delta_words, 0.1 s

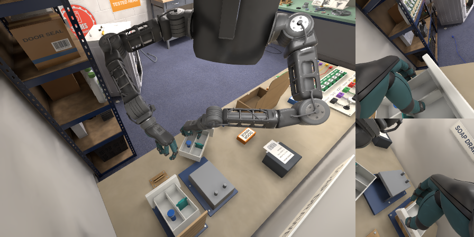R -82 602 376, 0 95 -30, 86 -15 -49, 40, tips 15 20 125, 24 74 126, 6 74 125, -10 40 66. L 33 722 558, 0 100 0, 92 0 -40, 51, tips 15 -14 124, 23 -80 126, 6 -80 125, -10 -43 56. Base. Camera 1602, -4 72 69, 100 6 0

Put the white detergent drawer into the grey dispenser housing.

R right 0 open 1t500500500i500500500m500500500r500500501 L left 15 up 1 near 12 ccw 10 close 15t502471494i499516498m500513497r500501501 B500500500
